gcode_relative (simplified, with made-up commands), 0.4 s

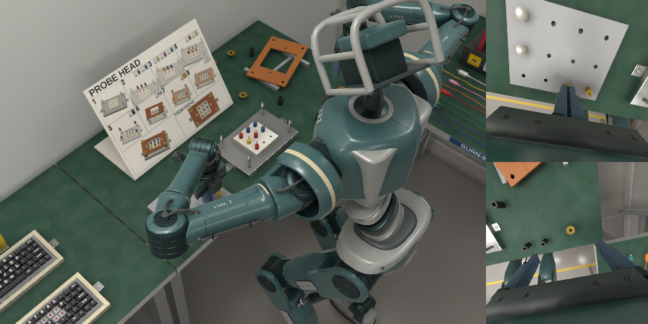R 301 -340 140, 1 0 -100, 0 -100 0, 110. L 312 271 49, -1 0 -100, 0 -100 0, 3. Base. Camera -385 871 1357, 43 -45 -78, -74 -68 -1

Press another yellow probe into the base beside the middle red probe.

T2 G91 G1 X2.4 Y-23.4 Z53.1 A0.0 B0.0 C0.0 S0.2
